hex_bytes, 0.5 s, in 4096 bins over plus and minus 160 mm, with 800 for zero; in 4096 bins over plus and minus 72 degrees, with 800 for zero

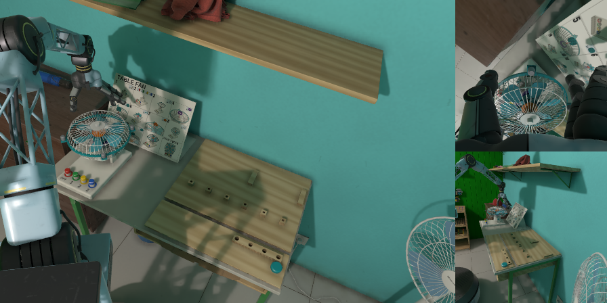R -458 927 1117, 3 100 1, 93 -3 37, 142, tips 0 -82 180, 30 121 161, 0 84 180, -30 124 157. Camera 1151, 10 71 70, 99 -14 0

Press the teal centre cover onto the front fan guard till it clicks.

80781075C80080080700080080F7EA8008028028007BE803800800800
